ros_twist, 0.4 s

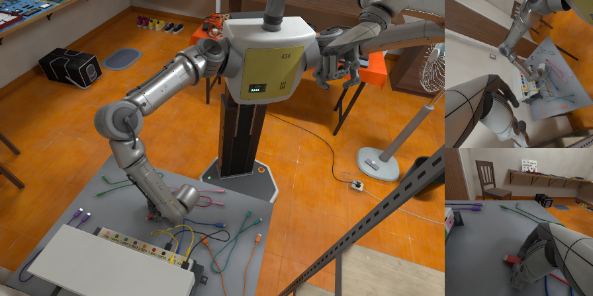R 410 -508 3, 21 -38 -90, -91 -42 -3, 2, tips 18 38 122, 19 64 123, 7 47 74, -11 43 66. L 441 31 567, 51 0 -86, 13 99 8, 17, tips 16 -27 122, 17 -74 123, 7 -47 80, -11 -44 71. Base. Camera 879 -369 923, -63 17 -76, 21 98 4

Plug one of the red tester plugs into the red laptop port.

right_twist: {linear: {x: 0.000, y: 0.000, z: 0.013}, angular: {x: 0.00, y: 0.00, z: 0.00}}
right_gripper: {position: 0.000}
right_thumb: {thumb_x: 0.001, thumb_y: 0.005, thumb_z: -0.003}
right_index: {index_x: 0.002, index_y: -0.002, index_z: -0.001}
right_middle: {middle_x: 0.000, middle_y: 0.000, middle_z: -0.010}
right_ring: {ring_x: 0.000, ring_y: 0.003, ring_z: -0.010}
left_twist: {linear: {x: 0.000, y: 0.000, z: 0.000}, angular: {x: 0.00, y: 0.00, z: 0.00}}
left_gripper: {position: 0.017}
left_thumb: {thumb_x: 0.000, thumb_y: 0.000, thumb_z: 0.000}
left_index: {index_x: 0.000, index_y: 0.000, index_z: 0.000}
left_middle: {middle_x: 0.000, middle_y: 0.000, middle_z: 0.000}
left_ring: {ring_x: 0.000, ring_y: 0.000, ring_z: 0.000}
cmd_vel: {linear: {x: 0.000, y: 0.000}, angular: {z: 0.000}}
